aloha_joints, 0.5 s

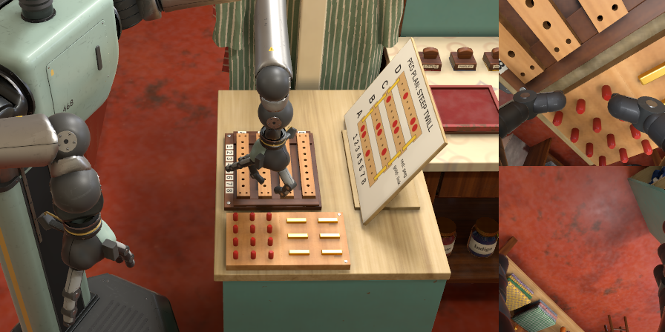R joints 158 60 -144 119 -85 29 45, 421 -383 282, 0 0 -100, 0 100 0, 126, tips 0 -75 145, 23 74 147, 0 74 147, -23 74 147. L joints 103 33 -117 105 -70 8 -32, 493 177 67, -6 1 -100, 97 -22 -6, 32, tips 0 30 128, 23 -100 131, 0 -20 130, -23 -103 129. Torso joints 776. Base. Camera 1007 -999 1300, -32 67 -67, 90 44 1
[1.798, 0.579, -2.038, 1.840, -1.224, 0.142, -0.564, 0.25, 0.000, 0.030, 0.128, 0.023, -0.100, 0.131, 0.000, -0.020, 0.130, -0.023, -0.103, 0.129, 2.752, 1.042, -2.506, 2.074, -1.482, 0.514, 0.792, 1.00, 0.000, -0.075, 0.145, 0.023, 0.074, 0.147, 0.000, 0.074, 0.147, -0.023, 0.074, 0.147, 0.776, 0.000, 0.000, 0.000]

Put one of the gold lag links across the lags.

[1.793, 0.465, -2.050, 1.693, -1.210, 0.194, -0.800, 0.17, 0.000, 0.021, 0.129, 0.023, -0.103, 0.129, 0.000, -0.018, 0.131, -0.023, -0.102, 0.129, 2.752, 1.042, -2.506, 2.074, -1.482, 0.515, 0.791, 1.00, 0.000, -0.075, 0.145, 0.023, 0.074, 0.147, 0.000, 0.074, 0.147, -0.023, 0.074, 0.147, 0.776, 0.000, 0.000, 0.000]
